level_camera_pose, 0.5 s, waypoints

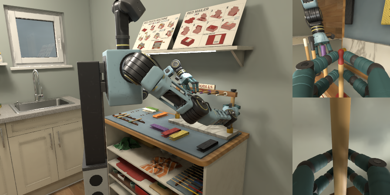R 509 308 1132, 47 0 88, -88 0 47, 6, tips 19 -11 131, 19 11 131, -19 10 131, -19 -12 132. L 302 214 1220, 44 71 -55, -49 71 51, 4, tips 19 9 131, 19 -10 131, -19 -10 131, -19 10 130. Base. Camera 1368, 0 20 98, 100 2 0
R627577533547500588412500547006t500500500i500500500m500500500r500500500 L576553555544571445451571551004t500500500i500500500m500500500r500500500 B500500500

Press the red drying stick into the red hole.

R627577533548500588412500548005t500502499r500502499 L576554555545571445451571551000t500481490i500529483m500527484r500474485
